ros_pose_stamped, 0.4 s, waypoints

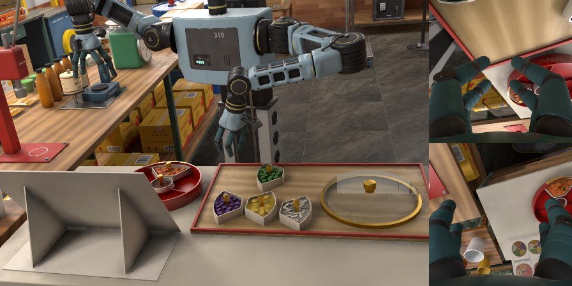R 351 -319 331, 0 0 -100, 0 100 0, 112, tips 19 -66 131, 19 66 131, -19 66 131, -19 -66 131. L 345 149 114, -3 -25 -97, 99 -14 1, 26, tips 19 21 131, 19 -21 131, -19 -21 131, -19 21 131. Base. Camera 1523 803 751, -78 -47 -42, -46 88 -12
right_pose: {position: {x: 0.3510, y: -0.3194, z: 0.3307}, orientation: {x: 0.000, y: -1.000, z: -0.002, w: 0.001}}
right_gripper: {position: 0.1117}
right_thumb: {thumb_x: 0.0186, thumb_y: -0.0658, thumb_z: 0.1312}
right_index: {index_x: 0.0186, index_y: 0.0657, index_z: 0.1312}
right_middle: {middle_x: -0.0186, middle_y: 0.0657, middle_z: 0.1312}
right_ring: {ring_x: -0.0186, ring_y: -0.0657, ring_z: 0.1312}
left_pose: {position: {x: 0.3453, y: 0.1494, z: 0.1137}, orientation: {x: 0.749, y: 0.649, z: -0.095, w: 0.087}}
left_gripper: {position: 0.0263}
left_thumb: {thumb_x: 0.0187, thumb_y: 0.0212, thumb_z: 0.1307}
left_index: {index_x: 0.0186, index_y: -0.0212, index_z: 0.1308}
left_middle: {middle_x: -0.0186, middle_y: -0.0212, middle_z: 0.1314}
left_ring: {ring_x: -0.0186, ring_y: 0.0214, ring_z: 0.1310}
base: {forward: 0.0000, left: 0.0000, turn_left: 0.000}

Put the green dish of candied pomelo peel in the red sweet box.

right_pose: {position: {x: 0.3512, y: -0.3198, z: 0.3305}, orientation: {x: 0.000, y: -1.000, z: 0.000, w: 0.000}}
left_pose: {position: {x: 0.3220, y: 0.2444, z: 0.0916}, orientation: {x: 0.832, y: 0.537, z: -0.116, w: 0.075}}
left_gripper: {position: 0.0261}
left_thumb: {thumb_x: 0.0187, thumb_y: 0.0209, thumb_z: 0.1307}
left_index: {index_x: 0.0186, index_y: -0.0215, index_z: 0.1310}
left_middle: {middle_x: -0.0186, middle_y: -0.0206, middle_z: 0.1313}
base: {forward: 0.0004, left: -0.0002, turn_left: -0.001}
